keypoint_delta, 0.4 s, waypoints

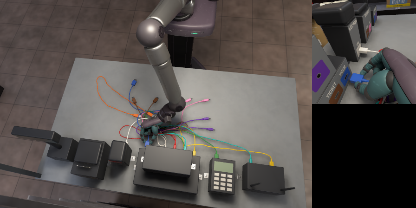R -116 1110 294, -16 70 -69, -98 -5 17, 8, tips 18 30 124, 16 60 126, 6 46 62, -11 43 55, -22 42 50. Base. Camera 1950, -6 91 40, 100 7 0

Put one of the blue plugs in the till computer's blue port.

R499500493493501503509501500t501516495i502484494r500500500l500500500 B500500500
